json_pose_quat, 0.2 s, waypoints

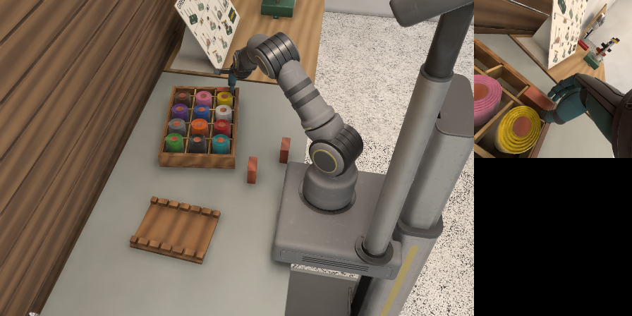R 406 -433 875, 18 2 -98, 18 -98 1, 31, tips 13 18 105, 18 61 105, 4 61 105. Base. Camera 135 865 1878, 13 -69 -71, -98 -19 0
{"arm": {"position": [0.406, -0.433, 0.875], "rotation": [0.003, -0.992, -0.090, -0.089], "gripper": 0.031, "thumb": [0.013, 0.018, 0.105], "index": [0.018, 0.061, 0.105], "middle": [0.004, 0.061, 0.105]}, "base": [0.000, 0.000, 0.000]}

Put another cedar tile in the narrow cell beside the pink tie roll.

{"arm": {"position": [0.376, -0.357, 0.913], "rotation": [-0.008, -0.992, 0.092, -0.084], "gripper": 0.030, "thumb": [0.014, 0.018, 0.105], "middle": [0.004, 0.060, 0.105]}}
